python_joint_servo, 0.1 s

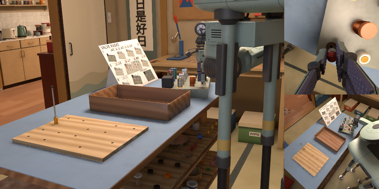R joints 103 100 -72 130 -71 97 -23, 506 -205 99, 0 0 -100, 80 -60 0, 16. Torso joints 619. Base. Camera -558 1004 439, 77 -59 -25, -62 -78 -4
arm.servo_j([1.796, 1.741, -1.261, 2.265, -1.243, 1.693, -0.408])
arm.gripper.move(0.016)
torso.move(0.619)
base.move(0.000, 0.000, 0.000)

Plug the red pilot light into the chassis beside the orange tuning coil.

arm.servo_j([1.798, 1.728, -1.285, 2.277, -1.266, 1.681, -0.405])
arm.gripper.move(0.000)
